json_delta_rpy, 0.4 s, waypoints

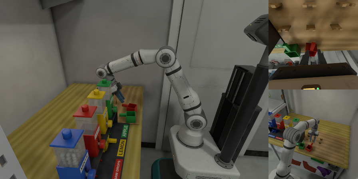R 504 -100 91, -50 -4 -86, 7 -100 0, 28. Base. Camera 376 688 549, 6 -90 -43, -100 -8 2

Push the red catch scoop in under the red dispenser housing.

{"arm": {"position": {"x": -6.0, "y": 1.3, "z": -20.3}}, "base": {"forward": 0.2, "left": 0.0, "turn_left": 0.0}}
